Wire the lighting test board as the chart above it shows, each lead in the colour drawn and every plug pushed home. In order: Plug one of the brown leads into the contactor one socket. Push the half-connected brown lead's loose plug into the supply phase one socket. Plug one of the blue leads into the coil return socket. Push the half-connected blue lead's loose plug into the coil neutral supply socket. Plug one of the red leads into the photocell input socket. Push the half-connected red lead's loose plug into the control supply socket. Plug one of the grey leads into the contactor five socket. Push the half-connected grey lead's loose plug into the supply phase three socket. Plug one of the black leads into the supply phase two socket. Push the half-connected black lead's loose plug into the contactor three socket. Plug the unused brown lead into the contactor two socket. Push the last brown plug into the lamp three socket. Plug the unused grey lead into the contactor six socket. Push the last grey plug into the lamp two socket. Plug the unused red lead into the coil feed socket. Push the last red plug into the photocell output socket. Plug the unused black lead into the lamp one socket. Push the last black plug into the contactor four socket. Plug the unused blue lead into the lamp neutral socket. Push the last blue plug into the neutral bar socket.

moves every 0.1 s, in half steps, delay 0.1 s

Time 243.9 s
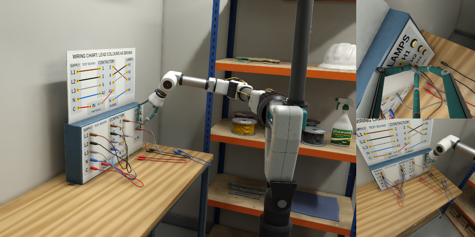C514 R453623718449582527579557475023t500481699i515510699m486510700e579568695

R519496490t500499500i497498500m502498500
R521492489t500501500i494497500m505497500
R535480481500498500500t500502500m504498500
R558466470500494500500
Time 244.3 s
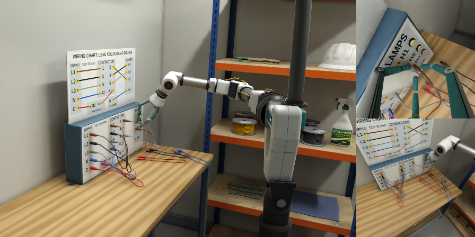C514 R455623718449582527579557475031t500478700i519511700m480511700e581569696

R585460459500488500500
R608466448500482500500
R621492444500480500500
R624522445497478501500
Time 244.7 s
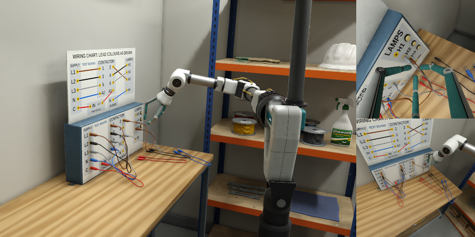C514 R466619712448582524580557480027t500480700i517510700m482510700e593568697

R619552450496478501500
R612576456494478500500e623508483
R604588461494478500500e614510480
R600598464494478500500
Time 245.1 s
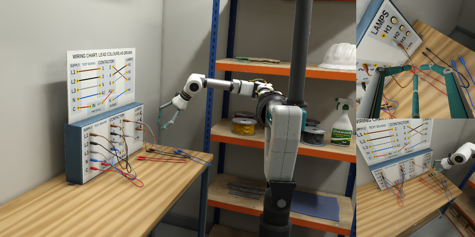C514 R487627703444582516581557490027t500480700i517510700m482510700e619569695

R594600460493478502500
R589604454492480499500
R573608446494484500500
R552614438494490500500e527500491
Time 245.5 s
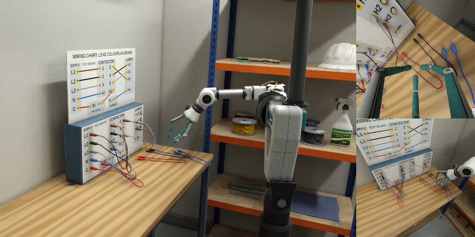C514 R501641698443582508582557496027t500480700i517510700m482510700e630569692

R530612441494496500500e502504501
R514602456e480508508
R504578472496500501500
R501548485
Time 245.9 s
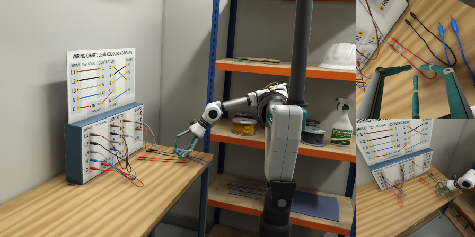C514 R507661688443582503582557498027t500480700i517510700m482510700e632570692

hold
R499506496
Rm500502500
hold
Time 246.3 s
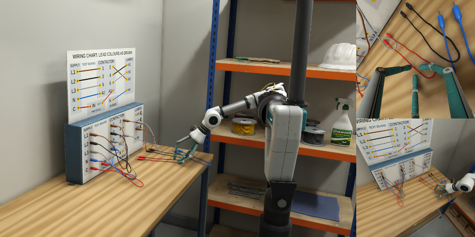C514 R507665687442582502582558497025t500480700i517508699m483508699e630570692

Ri500503501
Ri501504501m499503501
Rm499504501
Ri501505501
Ri489496501m511495501
Ri476488490m523488490
Ri478489491m521489491
